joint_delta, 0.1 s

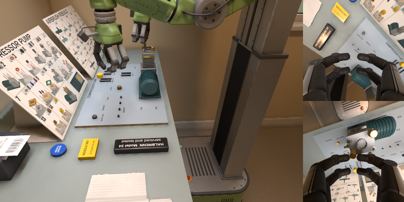R joints -27 -36 70 79 122 139 76, 396 -60 1004, 11 -3 -99, 25 97 0, 14, tips 19 -15 131, 18 15 131, -18 14 131, -18 -15 131. L joints 6 -14 65 61 121 146 -114, 490 238 1007, 0 0 -100, 65 -76 0, 15, tips 19 15 131, 18 -16 131, -18 -15 130, -18 15 130. Torso joints 834. Base. Camera 389 846 1278, -4 -83 -55, -100 5 0

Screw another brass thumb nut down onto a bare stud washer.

R511477524492569450247501t500500500i500500500m500500500r500500500 Lt500500500i500500500m500501500r500500500 B500500500
